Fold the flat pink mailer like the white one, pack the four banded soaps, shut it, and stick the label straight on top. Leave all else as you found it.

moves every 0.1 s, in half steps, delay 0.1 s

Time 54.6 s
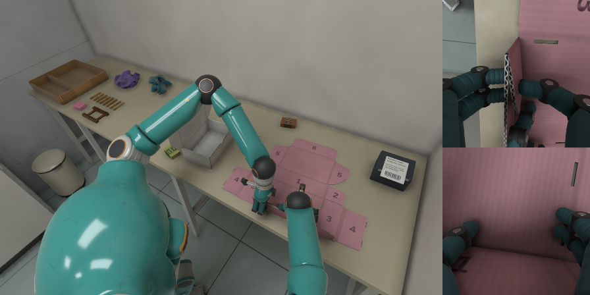C545 R556706363519590539594496465091t500446645i512553647m488553646e527640271 L524704371503600505551494586006t500511627i512488629m488488629e483604417

Rt500501501m500498502 Lt500492497i500509495m500509495
L500502496t500492496m500510494
Lt500490496i500511494m500511494
Rt500501501
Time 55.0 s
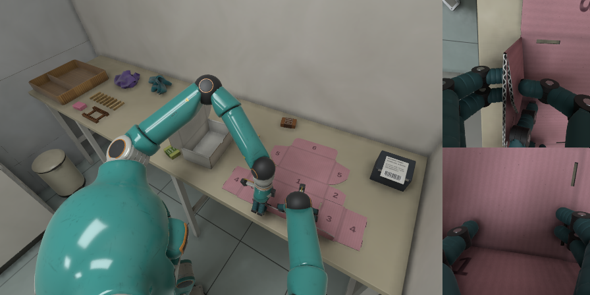C545 R556706363519590539594495465090t500446646i512553647m488554647e527640270 L523703370503600505551494586006t500511627i512488630m488488630e483604416

hold
Rm500497501
Lt500492497i500508495m500508495
Rt500501500 L504504502t500497499i500503499m500503499
L506504505t500501500i500499500m500499500
L503504508t500502500i500498500m500498500
L501502512t500504500i500497499m500497499
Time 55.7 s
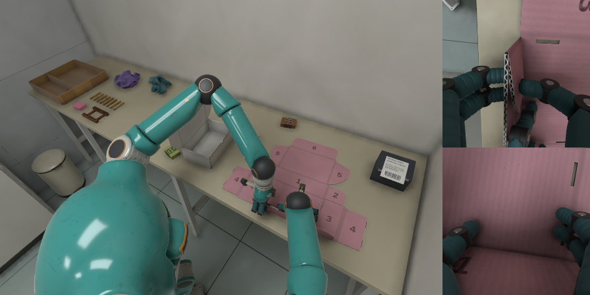C545 R556706363519590539594495465090t500446646i512553647m488553647e527640270 L523703370503600505551494586006t500511628i512488631m488488631e483604417

L496500516t500505501i500496500m500496500
L490498517t500514502i500487499m500488499
Rm500497500 L486496519t500516501i500486499m500487499
L484492518t500515501i500488499m500488499
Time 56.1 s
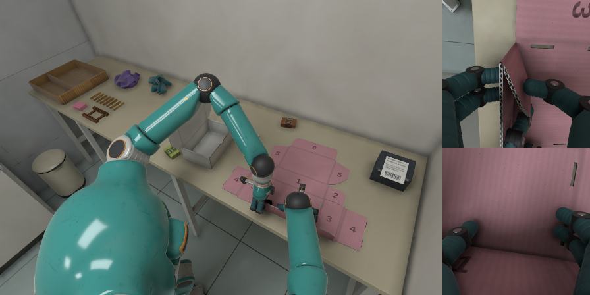C545 R556706363519590539593495465090t500446646i512553647m488553647e527640270 L522703373503600505552494586020t500518629i512481631m488481631e481603419

L484488518t500505500i500497500m500496500e480482516
Rm500497501 L482486518t500505503m500501500
L484482514t500497502i500507499m500508499
L487480511t500490499i500511497m500512497
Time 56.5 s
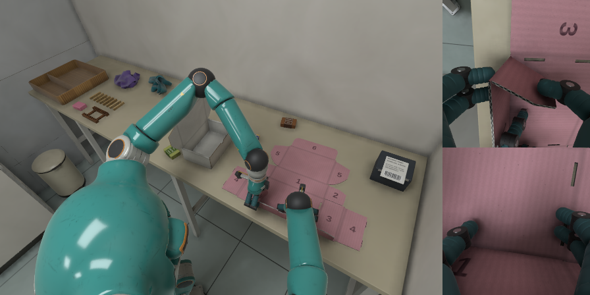C545 R556706363519590539594496465091t500446645i512553647m488553646e527640271 L518700377503600505552494586043t500531630i512471630m488471630e477600423

L491472505t500486496i500511496m500513495
L496466502500502500500t500491497i500509497m500512496
L497462508500516500500t500497497i500505500m500510497
L492466517502530500500t500507501i500491504m500494502
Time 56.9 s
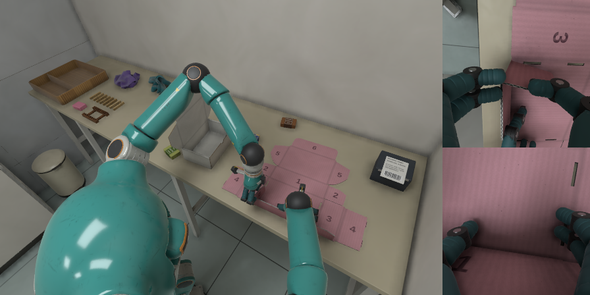C545 R556706363519590539594496465090t500446645i512553647m488553646e527640271 L515694378503600505552494585021t500520628i512483627m488480629e474597425

L493476523502536498500
Rm500496502 L499486528502538498500t500506502
L504494533502538498500
L510500537504538498500
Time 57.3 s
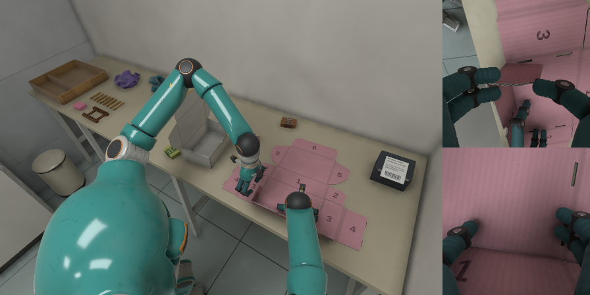C545 R556706363519590539594496465090t500446645i512553647m488554646e527640271 L514688382506600505572492569034t500526629i512475630m488476630e468595430

L510502537504538498500e480502520
L510502537504536496500
L510500539504536496500
L510502539502538498500
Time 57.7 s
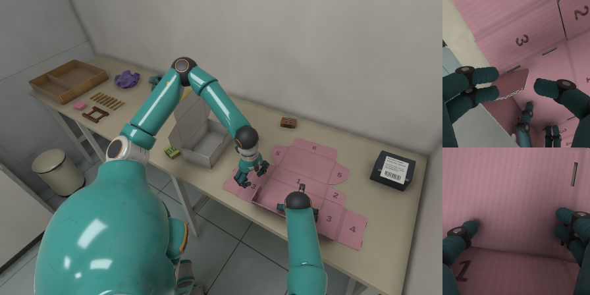C545 R556706363519590539593495465090t500446645i512553647m488553647e527640271 L516688390510599506588489546036t500527630i512474631m488474630e463596435

L510502537502538498500
Rm500496501 L510502537502538498500
L510504539504538498500
L512506540504536498500
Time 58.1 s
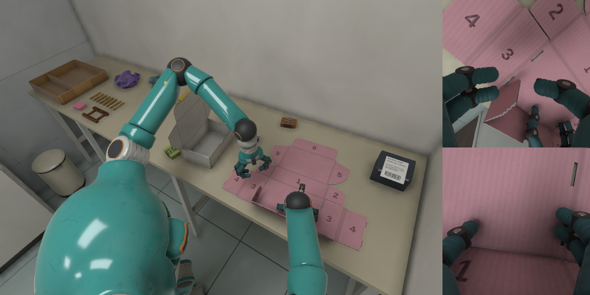C545 R556706363519590539593495465090t500446645i512553647m488553647e527640271 L518688398513599504597486519036t500527630i512474631m488474630e458599440

L512510540502536496500
L512516540500538496500
L511524542500538498500e484516516
L513530542498538498500e488520515
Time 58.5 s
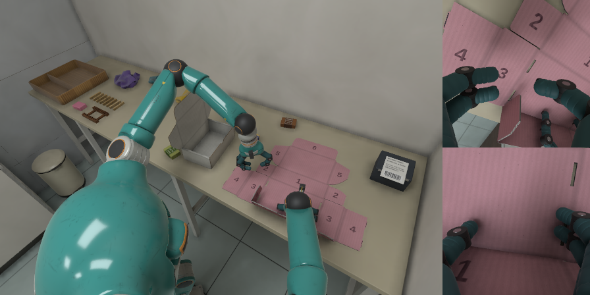C545 R556706363519590539593495465090t500446645i512553647m488553647e527640271 L520690407517599502598484491036t500527630i512474631m488474630e454603445

L517540544496538498500e488524517
L517550544496538498500
L517554544496536498500
L518554540494532497500
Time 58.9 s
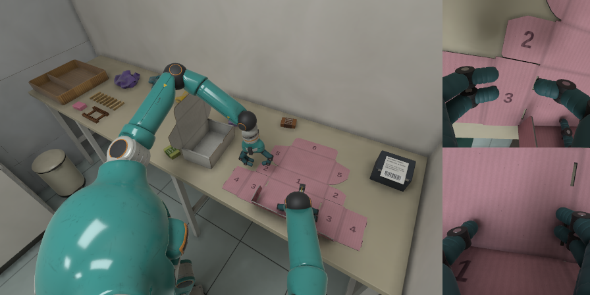C545 R556706363519590539593495465090t500446645i512553647m488553647e527640270 L523698416518598495591482464036t500527630i512474631m488474630e452608448

L511550527496522498500
Rt500502501 L505542513500510498500
L502534504
L500530500
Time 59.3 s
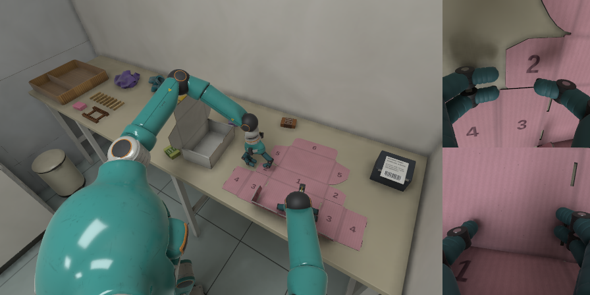C545 R556706363519590539593495465090t500446646i512553647m488553647e527640270 L525708422518598489584479450036t500527630i512474631m488474630e453615450

Rt500502500m500496500 L500520500
L502508502
hold
Lm500499501
L504506500
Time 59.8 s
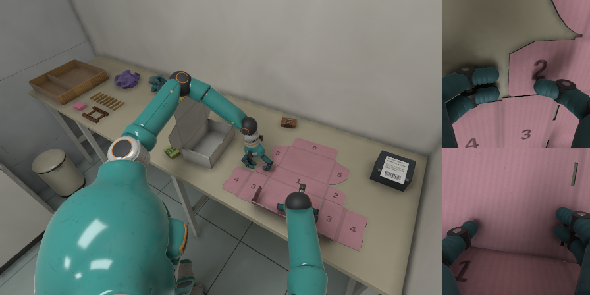C545 R556706363519590539594496465090t500446645i512553647m488553646e527640270 L525712422518598490584479450035t500527630i512475630m488475630e454616450

L510506501498502500500m500498502
Rt500502501m500495502 L518504498i500498502
L523504497
L521504492500500500500
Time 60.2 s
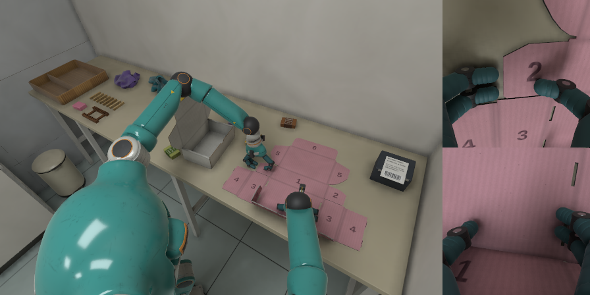C545 R556706363519590539594496465090t500446645i512553647m488554646e527640270 L527712421518598489583479449036t500527630i512474630m488474630e456617449

L515500494
L513494493
L513484495i500501500
L513472493500500500500i500503499m500503500
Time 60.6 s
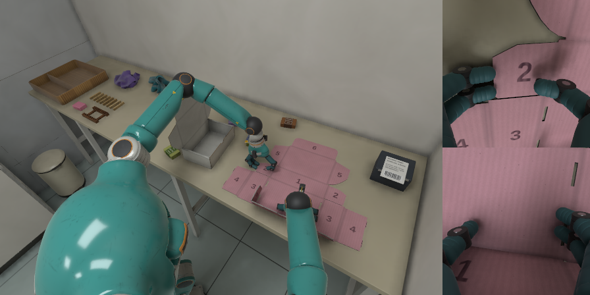C545 R556706363519590539594495465090t500446646i512553647m488554647e527640270 L529711420517598489584480449040t500527630i512470632m488470632e458617448

Rm500494501 L517462492502500502500m500504499
L521460488503500508500i500505498m500505499
L526464485507500513500i500506498m500506498e535480472
L532468483508500515500i500507498m500507498e549480461
